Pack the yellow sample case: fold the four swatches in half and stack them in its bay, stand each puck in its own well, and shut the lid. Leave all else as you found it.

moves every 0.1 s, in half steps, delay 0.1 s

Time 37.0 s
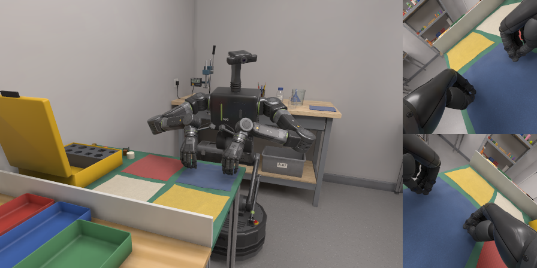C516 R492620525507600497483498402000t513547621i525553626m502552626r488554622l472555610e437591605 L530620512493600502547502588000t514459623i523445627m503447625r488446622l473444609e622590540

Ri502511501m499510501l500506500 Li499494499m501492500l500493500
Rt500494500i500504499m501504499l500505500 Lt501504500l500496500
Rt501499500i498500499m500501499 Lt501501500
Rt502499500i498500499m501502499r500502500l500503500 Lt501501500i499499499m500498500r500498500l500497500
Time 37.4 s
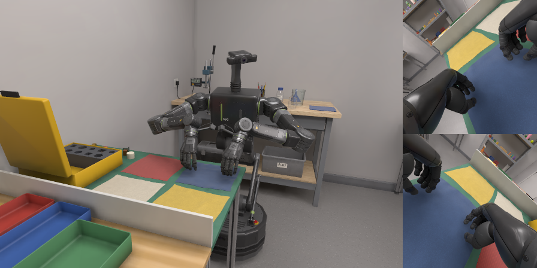C516 R491620525507600497483499401016t511531623i526563626m503561626r488561622l472562610e437591605 L530620512493600502547502588013t514468624i522439626m504439625r488439622l473437609e622590540

Rt502498501i498502500m501503500r500503500l500504500 Lt501502501i499498500m500497500r500497500l500497500
Rr500503500 L502500502t500502501i499497500m500497500r500497500l500497500
R500500502t501496501i498504500m501504500r500505500l501505500 Lt500504500i500495500m500495500r500495500l500496500
L502500502
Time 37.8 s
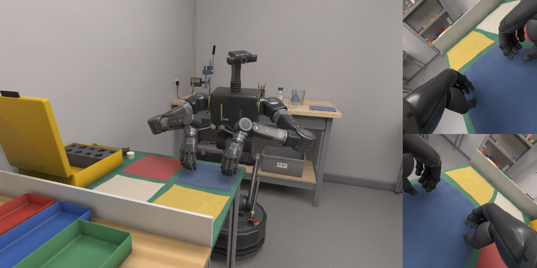C516 R491620525507600497483499401021t513529624i524565626m504564626r487565622l472567610e437591605 L530620512493600502547502588019t515470624i521436626m504436625r488435622l472433609e622590540

Rt501498500i498502499 Lt500503500i500498500
Ll500499500
Rt501500500
Rt501498500i499502500m500502500r500501500l500502500 Lt500502500i500498500m500498500r500498500l500497500
Rt501497500i499503500m500503499r500503500l500503500 L500500502t500503500i500497500m500497500r500497500
R500500502 Ll500497500
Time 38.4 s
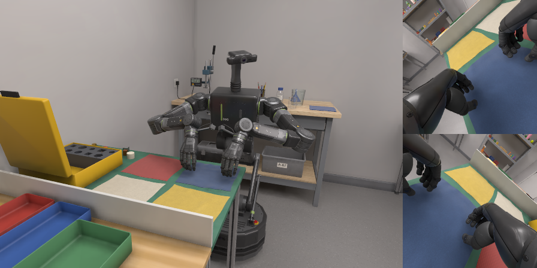C516 R491621525507600497483499401027t515526624i521568625m504568625r487568622l473571610e437591605 L530621512493600502547502588028t514474624i521432626m504432625r488431622l472429609e622591540

Rm500502500e498494500
Rt500498500i500502500m500503500r500502500l500502500 Lt501502500i500498500m500499500r500499500l500498500
Rt500497500i500503500m500504500r500503500l500503500 Lt501503500i500497500m500497500r500497500l500497500
R500500502m500503500 L502500500i500497500l500497500
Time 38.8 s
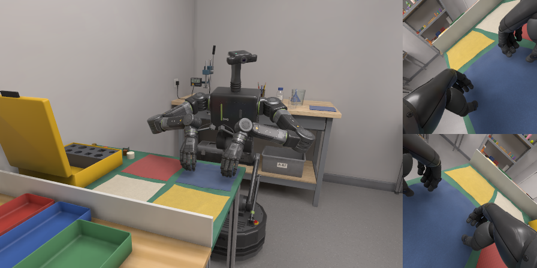C516 R491621525507600497483498401033t515523624i521571625m504571625r487572622l473573610e436590605 L530621512493600502547502588033t515477624i521429626m504429625r488429622l472427609e622591541

Lt500502500
Rt500497500i500502500m500502500r500502500l500503500 Lt500502500i500498500m500498500r500499500l500498500
Rt500496500i500503500m500503500r500503500l500504500 L500498502t500504500i500497500m500497500r500497500l500497500
Ri500503500 Li500497500l500497500
R500500502
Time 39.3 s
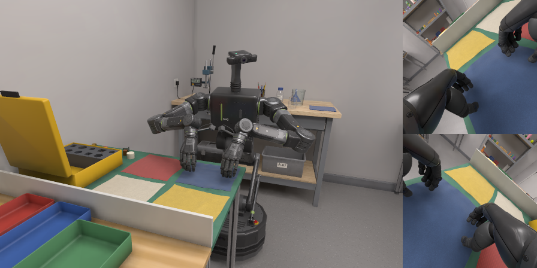C516 R491621525507600497483499401040t515519624i521574625m504575625r487575622l473577610e436590605 L530621512493600502547502588040t515481624i521426626m504426625r487425622l472423609e622591541

Rt500498500i500502500m500502500r500502500l500502500 Li500498500m500498500r500498500l500498500
Rt500497500i500503500m500503500r500503500l500503500 L502500502t500503500i500497500m500496500r500496500l500497500
Ri500503500r500503500 Lr500497500l500497500
hold
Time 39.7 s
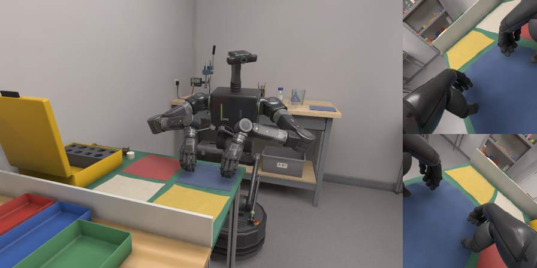C516 R491621525507600497483499401046t515516624i521577625m504577625r487578622l473580610e436590605 L530621512493600502547502588046t515483624i521423626m504422625r487422622l472420609e622591541

Rt500498500i500502500m500502500r500502500l500502500 Lt500502500i500498500r500499500
R502500502t500496500i500504500m500504500r500504500l500503500 Lt500504500i500496500m500497500r500497500l500497500
Ri500503500r500503500 L500500502
hold
Ri500501500r500501500l500502500 Lr500498500l500498500
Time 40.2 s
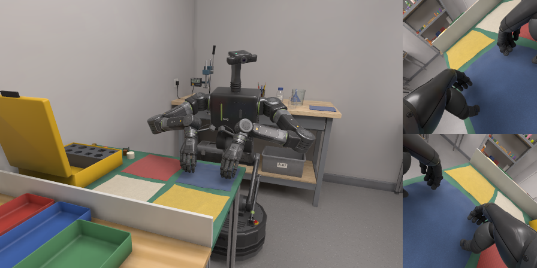C516 R491622525507600497483499401054t515512624i521581625m504582625r487582622l473584610e436590605 L530622512493600502547502588054t515488624i521419626m504419625r487419622l472416609e622591541

R500498502t500497500i500503500m500503500r500503500l500504500 Lt500503500i500497500m500497500r500496500l500496500
Ll501497500
L502498500
Ri500502500r500502500 Lt500502500m500498500l500499500
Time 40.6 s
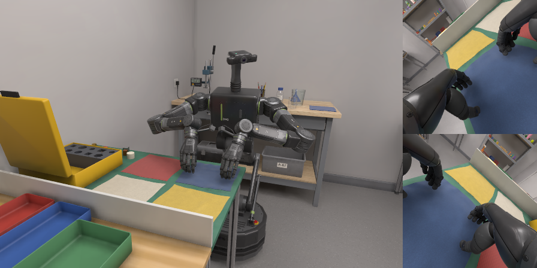C516 R491622525507600497483499401059t514510624i521584625m504584625r487584622l472588610e436590605 L530622512493600502547502588059t515490624i521416626m504416625r487415622l472413609e622591541

R500500502t501496500i500504500m500503500r500504500l500502499 L502500502t500504500i500496500m500496500r500497500l500498500
L500500502l500498500
Ll500498500
Rt500499500
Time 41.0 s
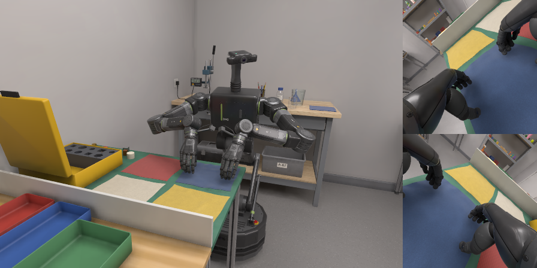C516 R491622525507600497483499401066t515506624i521588625m504587625r487588622l472589609e436590605 L530622512493600502547502588066t515494624i521412626m503412625r487412622l472410609e622591541

hold
Rt500499500i500501500m500502500r500501500l500501500 Lt500502500i500498500m501498500r500497500l500497499
Rt500497500i500503500m500504500r500503500l500503499 L502498502t500503500i500497500m501497500l500496499
R500500500 Lr500497500
L502500502
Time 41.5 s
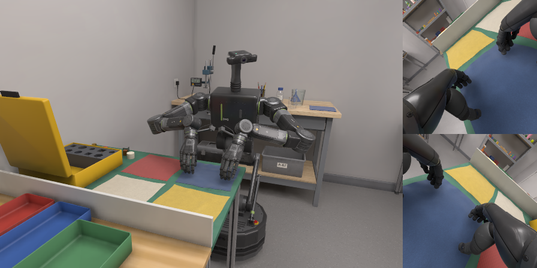C516 R491622525507600497483499402072t515504624i521590625m504591625r487591622l472592608e436590605 L530622512493600502547502588072t515496624i521409626m504410625r487409622l473409608e622591541

Rt500498500i500501500r500501500 Lt500502500i500498500m500498500r500498500l500497499
Rt500496500i500503500m500503500r500504500l500501500 Lt500504500i500497500m500497500r500497500l500496498
hold
R500498502l500502499
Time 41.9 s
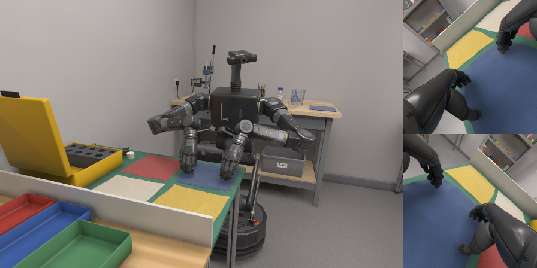C516 R491622525507600497483499401078t515500624i521593625m503593625r487594622l472594608e436591605 L530622512493600502547502588078t515500624i522407626m504407625r487406622l473407608e622591541

Ri500502500l500502499 Lt500502500i499498500m500498500r500498500l499496498
Rt500497500i500504500m501503500r500503500l500504498 L500500500t500503500i499497500m500497500r500497500l499494498
R500500502i500503500 Li500497500r500497500e500494498
hold
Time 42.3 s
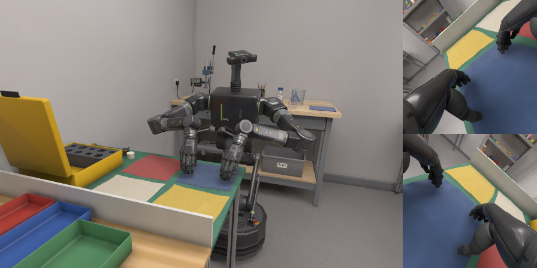C516 R491622525507600497483499401084t515497624i521597625m504596625r487597622l473594607e436591605 L530623512493600502547502588084t515503624i521404626m504404625r487404622l473404606e623591541

Rm500501500
L502498502
hold
R502500502 L502500502
hold
R500504502 L502504502
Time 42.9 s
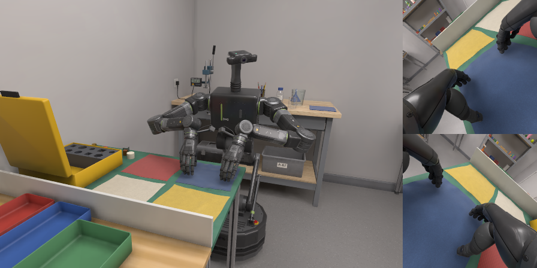C516 R491623525507600497483499402085t515497624i521597625m504597625r487598622l473595607e436591606 L530623512493600502547502588085t515503624i521403626m504404625r487403622l472402606e623591541

R500506502 L500506502
R500508502 L500508502
R502506502 L500506502
R500506502 L502506502
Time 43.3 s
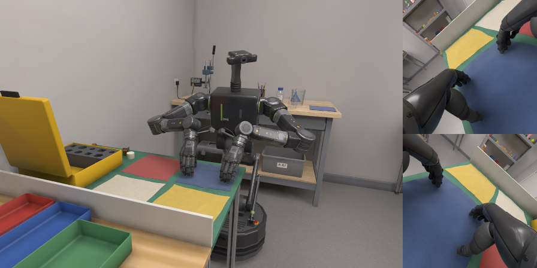C516 R491625525507600497483499401085t515497624i521597625m504597625r487598622l473595607e436592606 L530625512493600502547502588085t515503624i521403626m504404625r487403622l472402606e623592541

R500504502 L502504502
R500502502 L500502502
hold
hold
Rt500502500i500498500m500498500r500498500l499502499 Lt501498500i500501500m500501500r500501500
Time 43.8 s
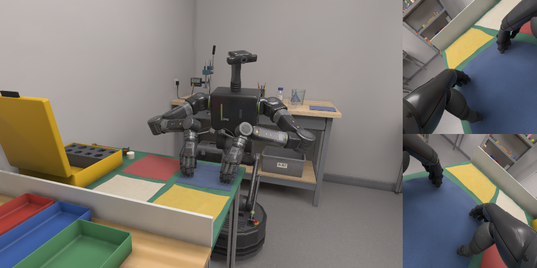C516 R491625525507600497483498401085t515497624i521596625m504597625r487597622l473595607e436592606 L530625512493600502547502588085t514503624i521403626m504404625r487403622l472402606e623592541

Rt500507501i500497500r500494500l500498501 Lt501494501i500502500m500502500r500506500l500504502
Rt500518501i500492501m500495500r500494500 Lt501479501i499510501m500506500l500505502
Rt501531499i499486501m500491500r500495500l500498501 Lt502464499i499517501m500511500l500505502
Rt502540495i499480500m500487500r500497500 Lt503453493i499523500m500514499r500502500l500503501
Rt502536493i500482498m500488499r500495500l500496501 L500502498t503460491i500520498m500513499r500505500l500504501
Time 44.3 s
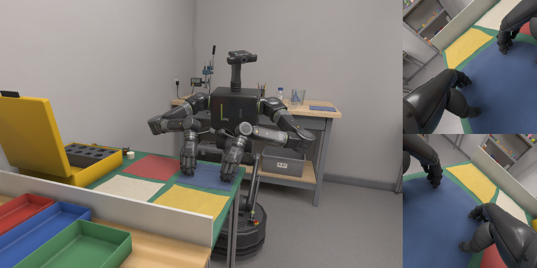C516 R491625526507600498483499401048t516522624i520581626m504588625r487591622l473592608e436592606 L530625512493600502547501588042t516475625i520420627m504414625r487409622l472408608e623592541

Rt499484500i501506499m500499500r500497500l500498501 Lt502472489i500522495m500520498r500510500l500509501
Rt498478503i501504500m499493501r500490500l500494501 Lt500490495m500517498r500512500l500509501
Rt499474503i500510500m499499501r500498500l500498500 Lt499506502i500504498m500508499r500506500
Rt500490501i500499500m500495501r500496500l500495500 Lt498519507i500494502m500501501r500507500l500507500
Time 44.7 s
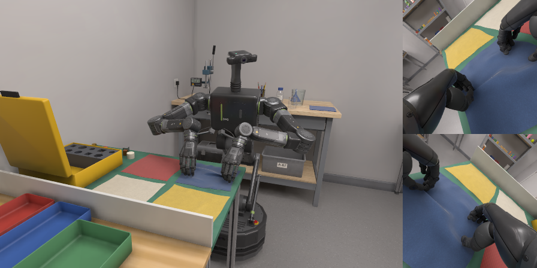C516 R491625525507600497483498401052t515516624i521581626m504584625r487583622l473586610e436592606 L530626512493600502547502588000t518450616i520439622m504433623r487420622l472417609e623592541

R502502504498500500500t500490500i500504500m500499500r500503500l500501500 Lt498533509i501484503m500490502r500501500l500502500
Rt500495500i500501500m500497500r500499500l500499500 Lt498521506i501492502m500497502r500508500l500507500
Ri500501500 L500498500498500500500t499517503i501491501m500490502r500500499l500499500
Rt500499500i500497500m500498500r500497500 Lt499508501i500498500m500496501r500502500l500502500
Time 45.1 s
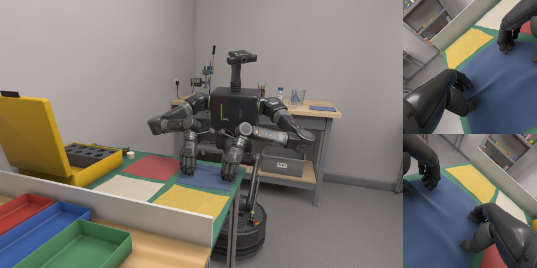C516 R491625525507600496483497402056t515512624i521584626m504582625r487583622l473585609e436592607 L530625512493600501547502588034t516476624i521427625m504427625r487425622l472423609e623592541

Rt500505500r500494500l500495500 Lt499515500i500493500m500489500r500494500l500494500
Rt501514498i500493499m500496499l500495500 Lt499510500i500499500m500496500r500499500l501500500
Rt501525496i500489499m500493499r500496500l500495500 Lt499513500i500497500m499494500r500497500l500497500
Rt503535491i499483497m500489498r500497500l500497500 L502500502500500502500t500508501i500501500m499499501r500501500l500501500
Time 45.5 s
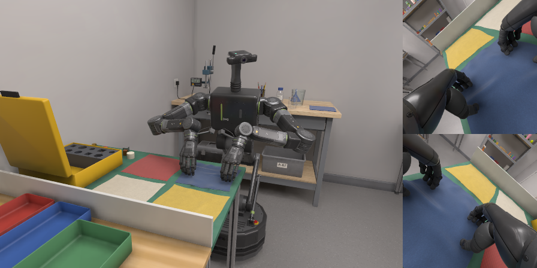C516 R491625525507600496483498401041t516522623i521576625m504580625r487578622l473580609e436592607 L530625512493600501547502588048t515484624i521422625m504420625r487422622l473420609e623592541

Ri499486497m500489498r500495500l500495500 Lt500498500i500501500m500499500r500504500l500504500
Rt499482504i500506501m500499501r501500500l500501500 Lt501489499i500505499m500503499
Rt498473507r500502500l500502500 L502502504t501481497i499508499m501505499
R500498502m500505502 Lt502478496i499509499m500506499
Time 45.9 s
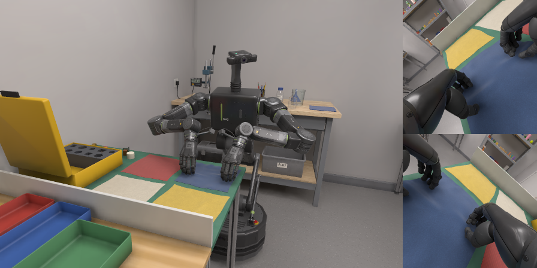C516 R491625525507600496483497402031t516528623i521573625m504574625r488576622l473579609e436592607 L530625512492600501547503588040t515478624i521427625m504421625r487425622l473424609e623592542

Rt499488501m500505501r500501500 Lt501486498r500502500l500502500
Rt499491501 Lt500497500i500502500m500504500r500504500l500504500
Rt499491501m500504501 Lt499503501r500505500l500505500
R500498502t498491500 L500498502i501500500m500504500r500505500l500504500
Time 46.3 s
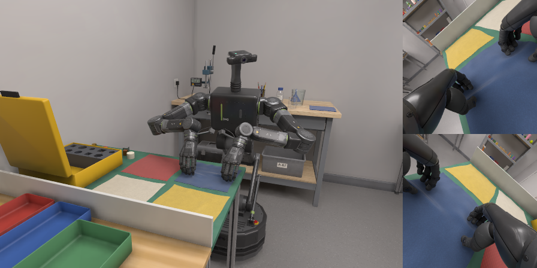C516 R491625525507600496483497402042t516520624i521577625m504577625r488577622l473579609e436592607 L530625512492600501547503588024t516467622i520432624m504424625r487429622l472428609e624592542

Rt498491500m500503501 Lt500501501l500503500
Li500501500
Lm500503500r500501500
Rt500501500m500502500 Lt500499500i500502500m500503500r500501500l500501500
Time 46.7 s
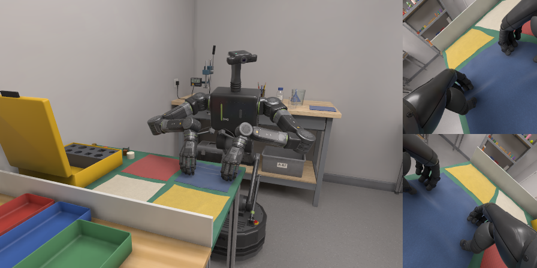C516 R491625525507600496483497402050t514512624i521577625m504578626r488577622l473579609e436592607 L530625512492600501547503588023t516468623i521433624m504427625r487432622l472430609e623592542

R500496500t500501500i500502500m500503500r500502500l500502500 Lt500496499i500503500m500504500r500502500l500502500
R500492500 Lt500492498i500505500m500505500
R502486500t500502500r500501500l500501500 L502500502t501487496i500507499m500506499r500502500l500502500
R502484502m500499500 Lt501485495i500508498m500507499r500502500l500502500
R502484502t501497500i500506500m500504500r500506500l500505500 Lt502484494i500509497m500507498r500503500l500503500
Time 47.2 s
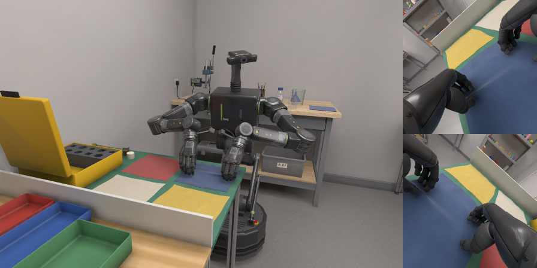C516 R491624525507600496483497402051t514513624i521578625m504581626r488579622l473581609e436592606 L530625512492600501547503588009t516459620i521439624m504431624r487435622l472432609e624592542

R500484502t501496500 Lt501491497m500506499r500503500l500503500
R502484502l500505500 Lt501489495i499509497m500506498r500503500l500503500
R502486502t500498500 Lt501490496m500505499l500503500
R500486502 Lt502484492i499512496m500505499r500502500
